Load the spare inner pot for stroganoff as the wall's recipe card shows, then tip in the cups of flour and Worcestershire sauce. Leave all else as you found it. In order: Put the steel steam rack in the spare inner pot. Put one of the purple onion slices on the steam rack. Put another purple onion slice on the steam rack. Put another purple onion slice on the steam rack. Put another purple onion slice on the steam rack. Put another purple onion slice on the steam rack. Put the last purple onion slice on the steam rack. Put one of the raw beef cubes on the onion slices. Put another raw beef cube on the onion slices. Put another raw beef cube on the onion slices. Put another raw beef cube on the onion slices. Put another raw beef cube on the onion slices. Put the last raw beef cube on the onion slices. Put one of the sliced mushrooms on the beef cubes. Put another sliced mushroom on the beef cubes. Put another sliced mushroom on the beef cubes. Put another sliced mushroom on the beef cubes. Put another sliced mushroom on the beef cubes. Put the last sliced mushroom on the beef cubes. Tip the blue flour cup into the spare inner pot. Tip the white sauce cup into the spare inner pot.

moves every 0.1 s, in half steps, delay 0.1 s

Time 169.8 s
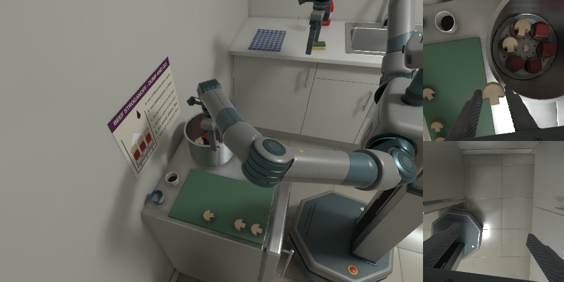C546 R609651538500600500548500588128e694593548 L488689422501600500533500595043e524622345

L497498608
L499498582
L500500547
hold
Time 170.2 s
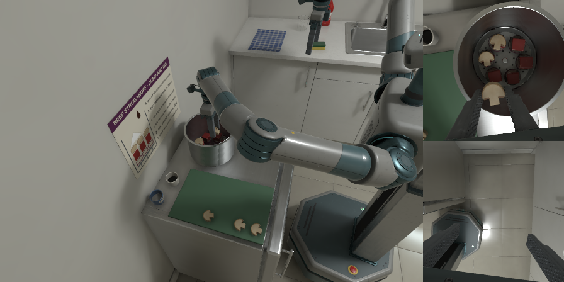C546 R609651539500600500548500588128e694593548 L487689443501600500533500595043e522622364

hold
hold
hold
L501498499
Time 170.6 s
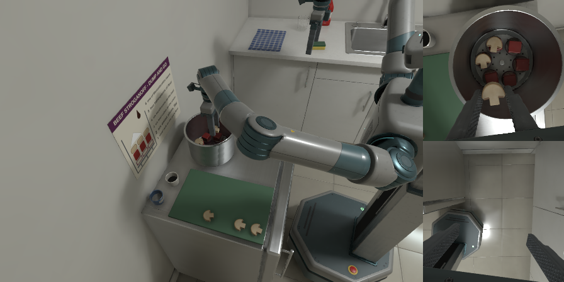C546 R609651538500600500548500588128e694593548 L487689444501600500533500595043e522622366

hold
hold
L501498496
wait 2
L503518497
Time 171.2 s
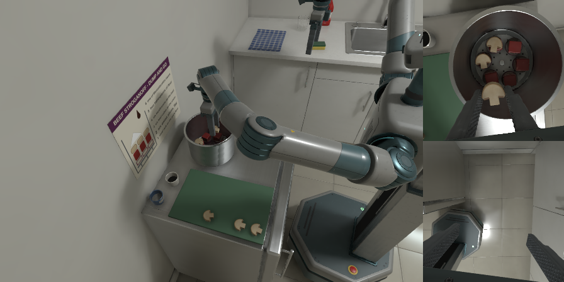C546 R609651539500600500548500588128e694593548 L487689444500600500533500595043e522622366

L504538496e494514500
L504570493e489526497
L504590490
L505604489
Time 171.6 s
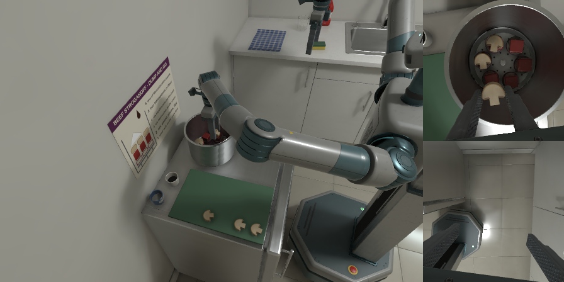C546 R609651539500600500548500588128e694593548 L487695444500600500533500595043e521624365

L505604489
L505592489
L503574491
L503552494
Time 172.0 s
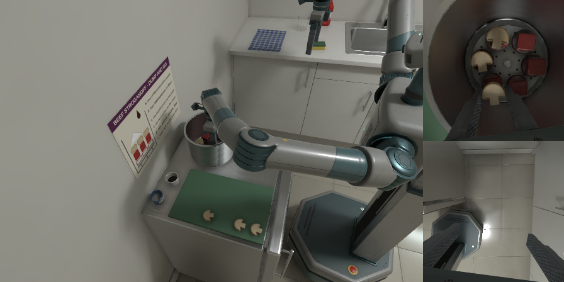C546 R609651539500600500548500588128e694593548 L488713442501600500533500595043e519632363

L503536494
L503520497
L503510497499500501509
hold
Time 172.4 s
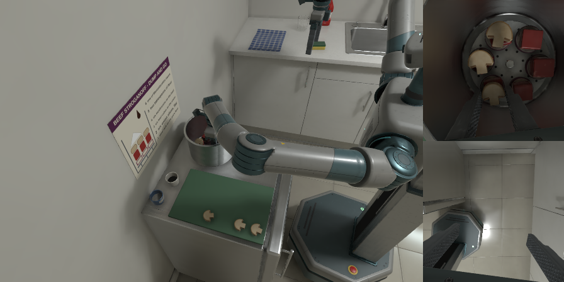C546 R609651539500600500548500588128e694593548 L488719442500600500533500595043e518636363

hold
hold
L501474499
L501448501
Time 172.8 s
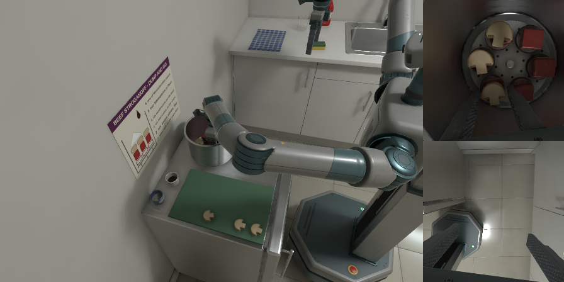C546 R609651539500600500548500588128e694593548 L488720442500600500533500595052e518636363

L499410504
L499384507e517446514
L499364504
L501362493
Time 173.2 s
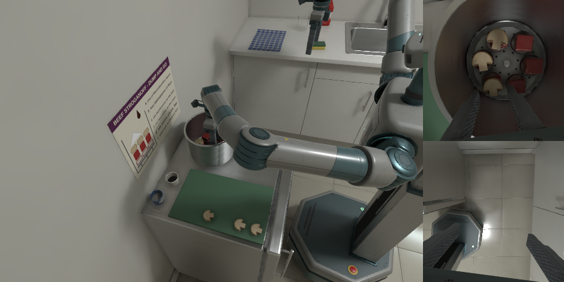C546 R609651538500600500548500588128e694593548 L488706442500600500533500595052e519630364

L509390456
L516426416500500500504
L524470382
L529502365500502500500
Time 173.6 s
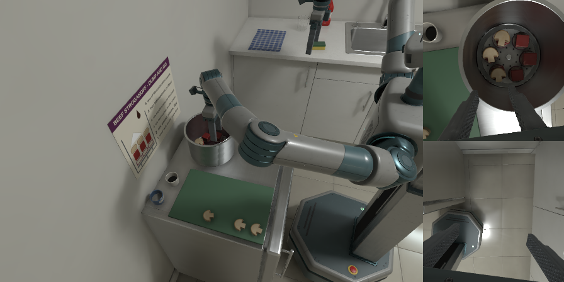C546 R609651539500600500548500588128e694593548 L489688435499600500533500594056e523621359

L530526361
L530538361e519526369
L532544365e525532372
L532548365e529538376
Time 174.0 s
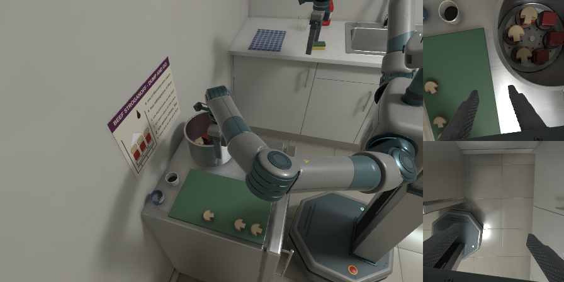C546 R609651538500600500548500588128e694593548 L493691415499600500534500594056e525623336

L532550368500502497500e533546377
L530552366
L532552368
L529552368
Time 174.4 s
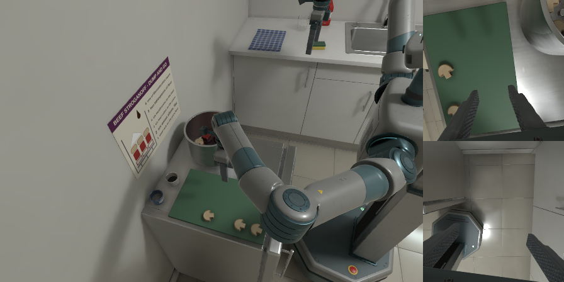C546 R609651538500600500548500588128e694593548 L498700393500600500534500594056e531630314

L530552369
L530554369
L530556372499502499500
L528556383
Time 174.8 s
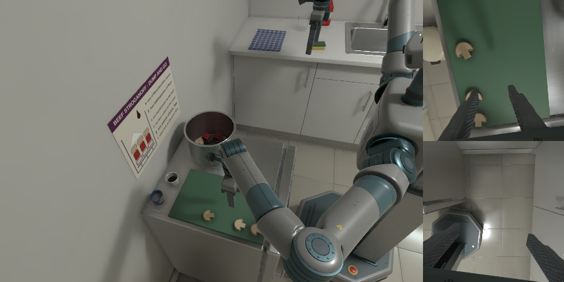C546 R609651538500600500548500588128e694593548 L504710368500600500534500594056e541642295

L522556410
L514552444
L508536474
L505518491499500501500
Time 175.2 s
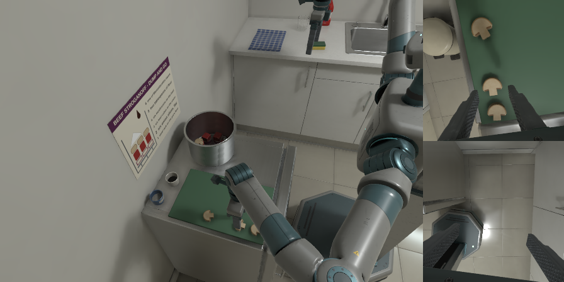C546 R609651538500600500548500588128e694593548 L507720354500600500535500594056e551652282

L504504498
hold
hold
hold
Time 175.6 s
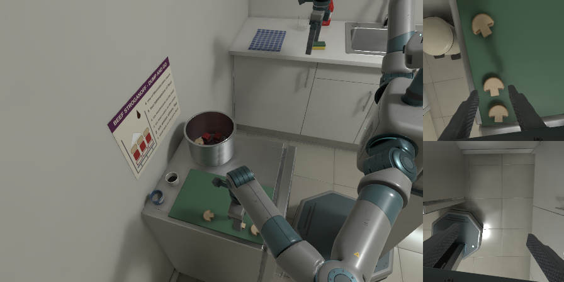C546 R609651538500600500548500588128e693593548 L508721354500600500535500594056e552654281

L500520500
L500540500e495500506
L501554501500498500500
L501548501
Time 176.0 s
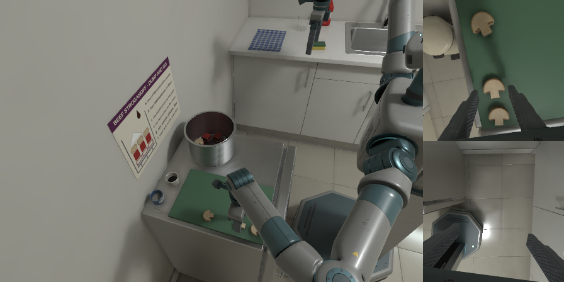C546 R609651538500600500548500588128e693593548 L507724354500600500535500594056e552654281

L501532501
hold
hold
hold
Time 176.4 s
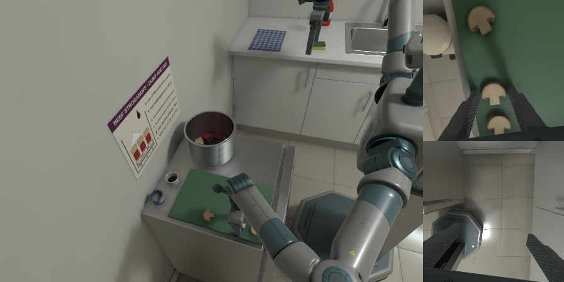C546 R609651538500600500548500588128e693593548 L507731354500600500534500594056e551655282

L503498500500500500497
L503498500500500500496
hold
L503498500500500500497
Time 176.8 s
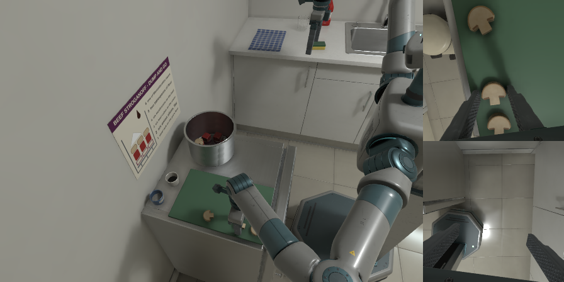C546 R609651538500600500548500588128e694593548 L507731354500600500534500594052e551655282

hold
L503498500500500500497
hold
L500498500500500500497
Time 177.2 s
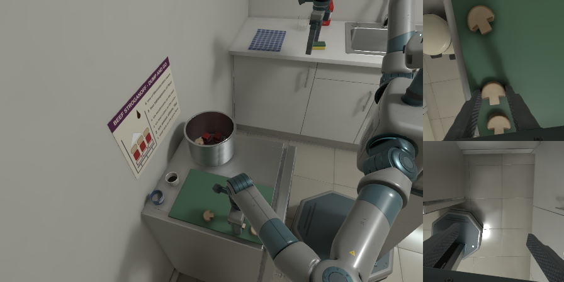C546 R609651538500600500548500588128e693593548 L507731354500600500534500594046e551655282

hold
hold
L503496500500500500497
hold
hold
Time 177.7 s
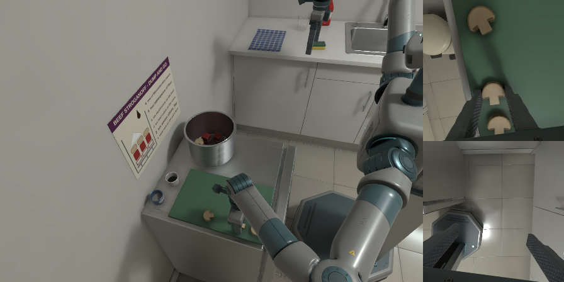C546 R609651538500600500548500588128e693593548 L507731354500600500534500594043e551655282

hold
L503474500
L502448504
L498418526501502501500
L493404551500504500500
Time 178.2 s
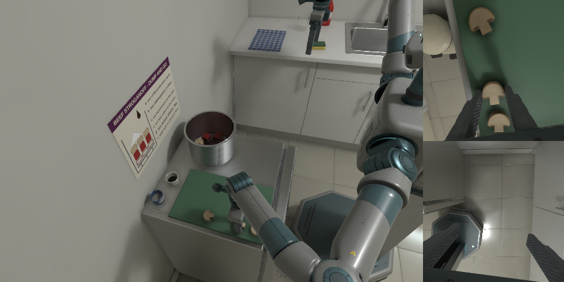C546 R609651538500600500548500588128e693593548 L507727354500600500534500594043e551654282

L488404582500506500500
L486412605500506500500
L485420618500508500500
L484424622500508500500e436424605
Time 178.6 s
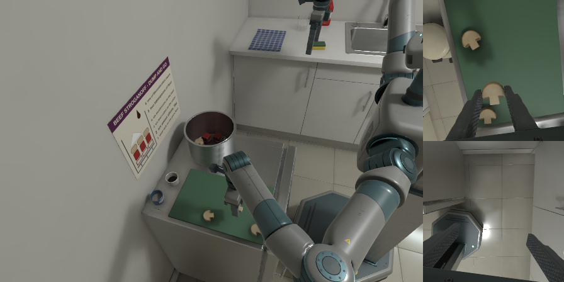C546 R609651538500600500548500588128e693593548 L505712365500600500537500593043e544646290

L482426624500508500500e441424612
L484428625500508500500
L482434626500508500500
L482442629501508501500
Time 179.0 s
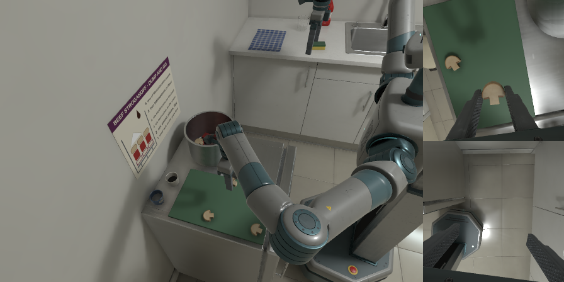C546 R609651538500600500548500588128e694593548 L502700386500600500541500591043e534633307

L481450634501508501500
L481460636501508501500e466458633
L480470638501508501500e470466639
L480480641501508501500e474474641
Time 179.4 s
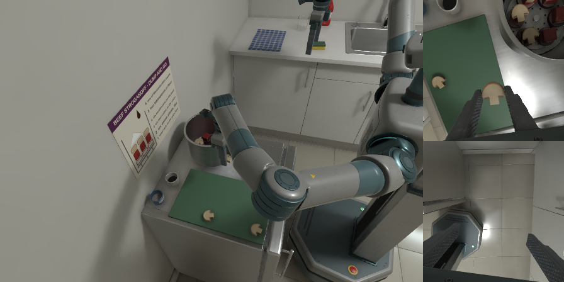C546 R609651538500600500548500588128e694593548 L498691408500600500545500589043e527625328

L480490641501508501500
L479494642501508501500
L479498642501508501500
L477498641501508501500
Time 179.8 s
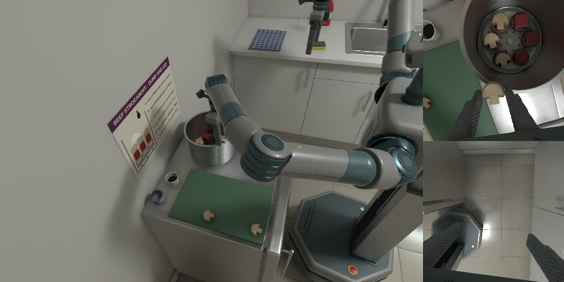C546 R609651538500600500548500588128e694593548 L494689431501600499549500587043e523622351

L480500638501508501500
L481498631501508501500
L485498609
L487498581501504501500
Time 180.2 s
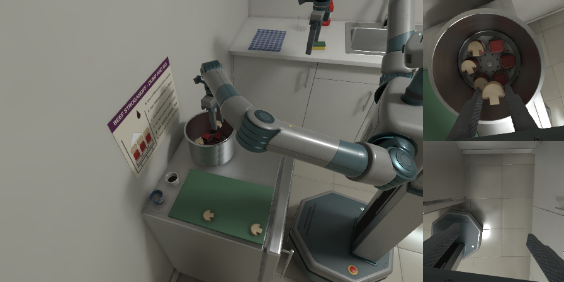C546 R609651539500600500548500588128e694593548 L490689455501600499553500585043e522624376

L491498547
hold
hold
hold
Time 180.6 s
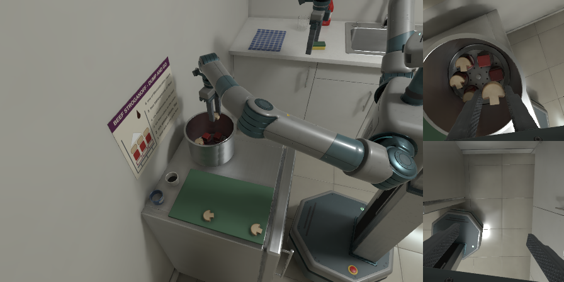C546 R609651539500600500548500588128e694593548 L488689466501600499555500584043e524626389

L500498497501500501500
hold
L501508499
L503526500
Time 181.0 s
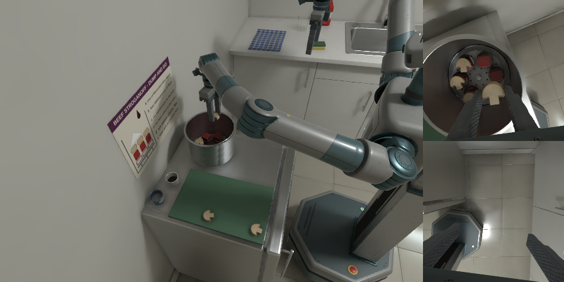C546 R609651539500600500548500588128e694593548 L488689466500600500555500584043e524625389

L504552501
L504578501
L504598501e487544505
L506608503
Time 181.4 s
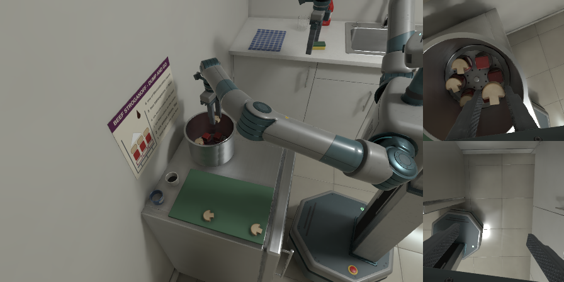C546 R609651539500600500548500588128e694593548 L488696467500600500555500584043e523629388

L506600503
L506584503
L504564501
L503546500
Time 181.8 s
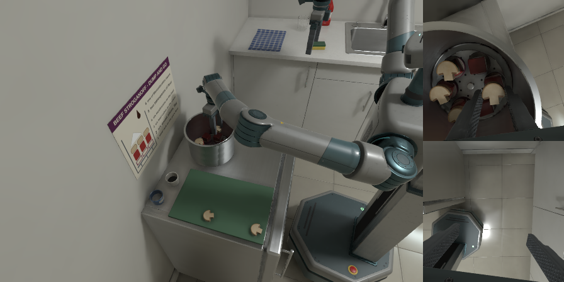C546 R609651539500600500548500588128e694593548 L489713467500600500555500584043e521636389

L503528500
hold
L501504499501500501509
hold
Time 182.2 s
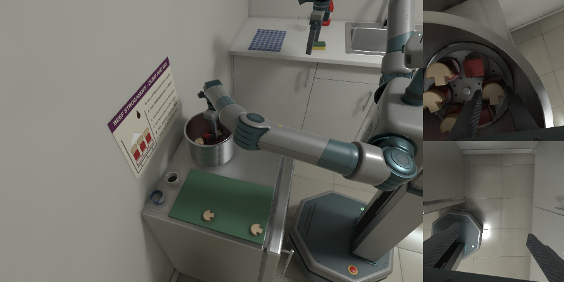C546 R609651539500600500548500588128e694593548 L489720468500600500555500584043e520640389

hold
hold
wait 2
L500474497
L500448494
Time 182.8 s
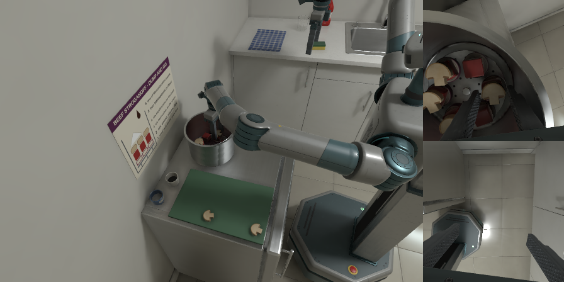C546 R609651539500600500548500588128e694593548 L489720468500600500555500584052e520640389

L498410493
L497384489
L495366485500498500500
L495366470500496500500
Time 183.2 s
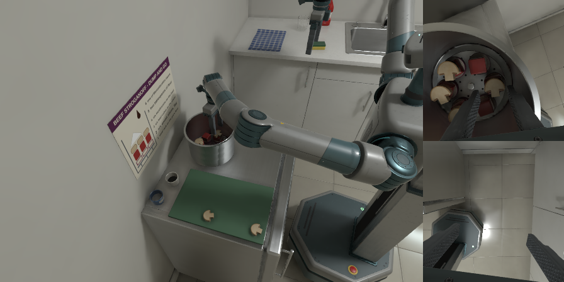C546 R609651539500600500548500588128e694593548 L489708467500600501555500584052e521634388

L493390441500490500500
L487420406500484500504
L485456376499480499500e494470393
L483482360499478499500e492482380
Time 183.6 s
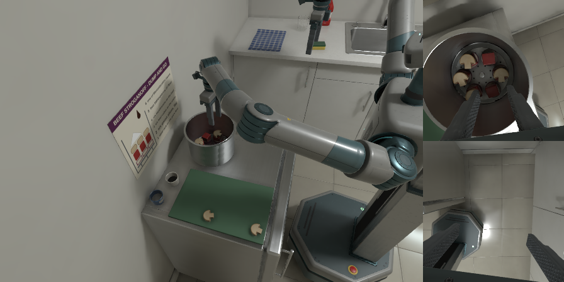C546 R609651539500600500548500588128e694593548 L487689460499600501551500586056e523624381

L485498356499478499500e495492374
L485504356500478500500e498500374
L485508356500478500500
L485514356499480499500
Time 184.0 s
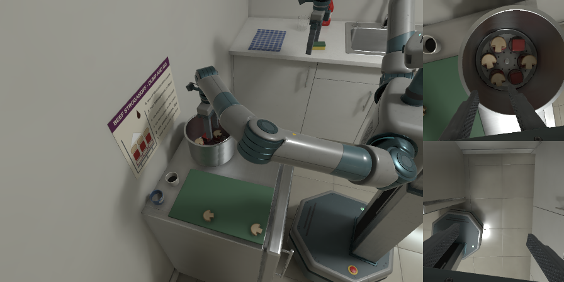C546 R609651538500600500548500588128e694593548 L485687437499600500539500592056e522622359

L485522356499480499500
L485532359499480499500
L486542363499478499500
L486552366499478499500
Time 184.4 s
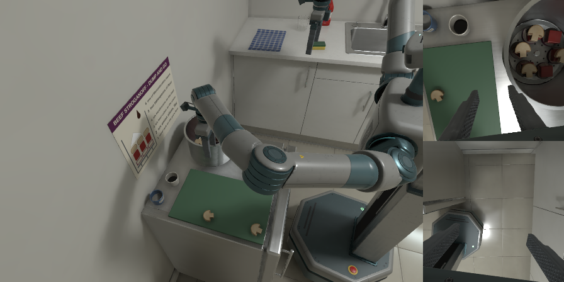C546 R609651538500600500548500588128e694593548 L482691413499600500528500596056e524625338

L488560370500478500500e521540402
L488566373500478500500e523540409
L488570376500478500500
L488572379500480500500
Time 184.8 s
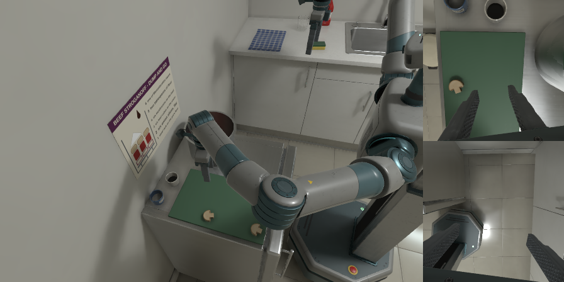C546 R609651538500600500548500588128e694593548 L480700391500600500516500599056e528631320

L488574381500480500500
L490574391499482499500
L492570418499486499500
L496560449
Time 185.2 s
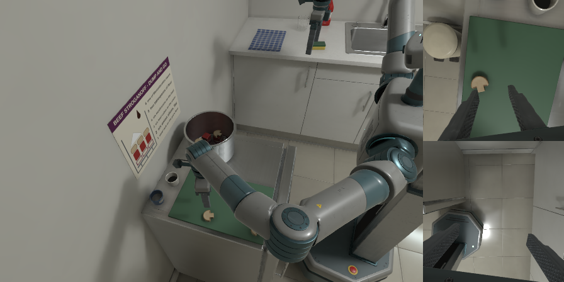C546 R609651538500600500548500588128e694593548 L478713371500600500504500600056e533640306

L499540477499496501500
hold
hold
hold
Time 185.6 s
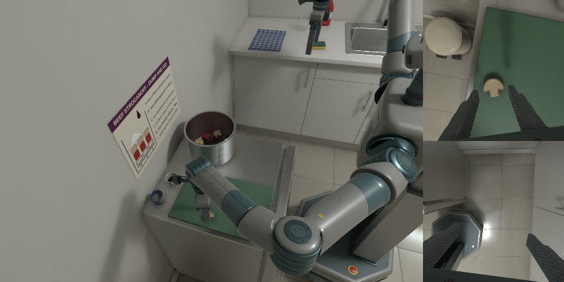C546 R609651538500600500548500588128e694593548 L477721365500600500500500600056e534644303

hold
L501520499500498500500
L501540499e495508506
L501554499500496500500
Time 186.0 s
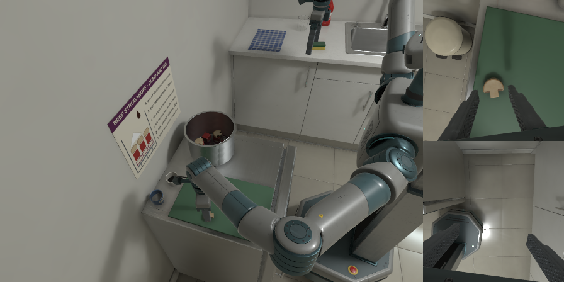C546 R609651538500600500548500588128e694593548 L477723365500600500500500600056e534644302

L503548500
L503532500
hold
hold
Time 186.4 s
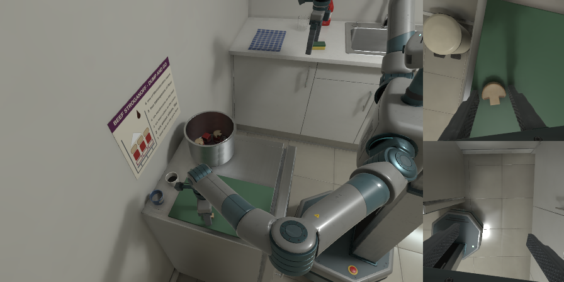C546 R609651538500600500548500588128e694593548 L477730365500600500498500600056e534647303

hold
L503498500500500500497
L503498500500500500496
L503498500500500500497
hold
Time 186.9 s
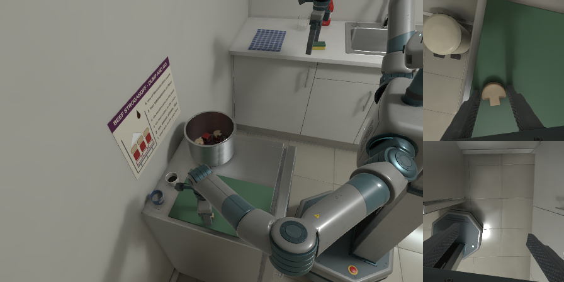C546 R609651538500600500548500588128e694593548 L477731365500600500498500600052e534647303

L501496501500500500497
hold
L501496501500500500497
hold
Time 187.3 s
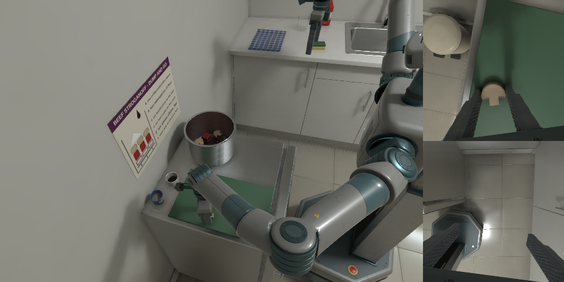C546 R609651538500600500548500588128e694593548 L477731365500600500498500600047e534647303

hold
L501498499501500501497
hold
hold
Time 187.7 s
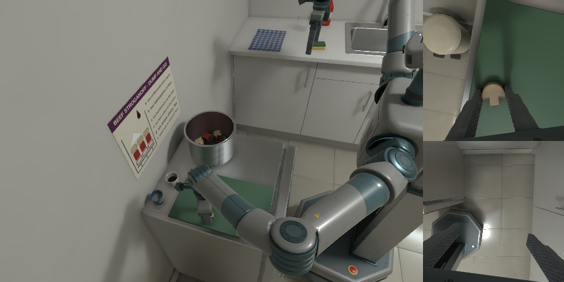C546 R609651538500600500548500588128e694593548 L477731365500600500498500600043e534647303

L503498500500500500500
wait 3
L503472500
L502446504
L502414524
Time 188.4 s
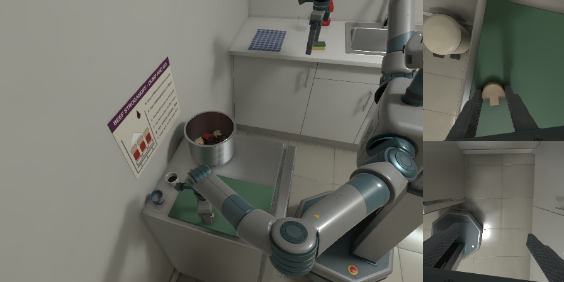C546 R609651538500600500548500588128e694593548 L477730365500600500498500600043e534647303

L503400549e487454537
L504398581
L501406603
L502414617
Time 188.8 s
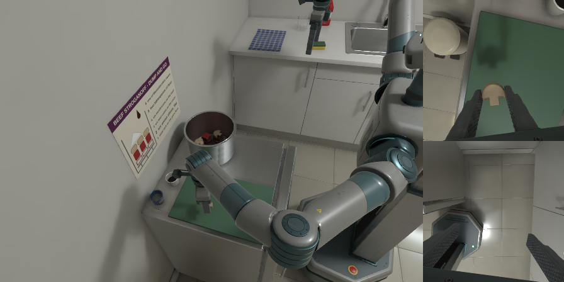C546 R609651538500600500548500588128e694593548 L477715371500600501498499600043e533641307

L502418623
L502418623
L502420623e475448611
L502426626e478450617
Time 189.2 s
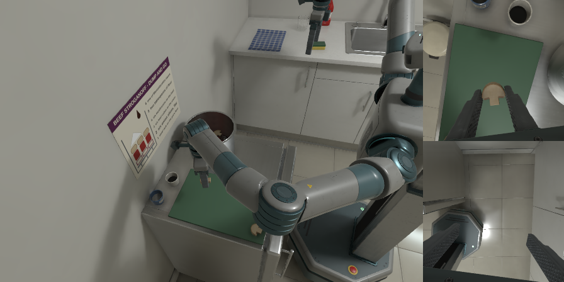C546 R609651538500600500548500588128e694593548 L476703389500600500498500600043e527632322

L504436630
L502454637
L501472641
L501486644
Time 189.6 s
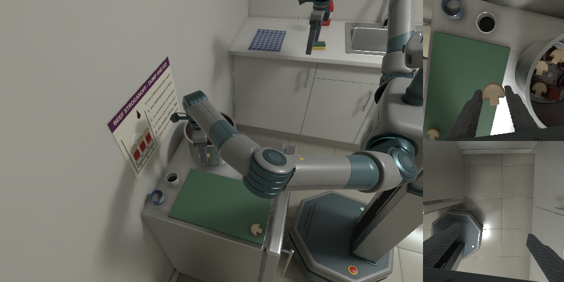C546 R609651538500600500548500588128e694593548 L476691413500600500498500600043e523624342

L503492646
L504498644
L503498643
L501498641
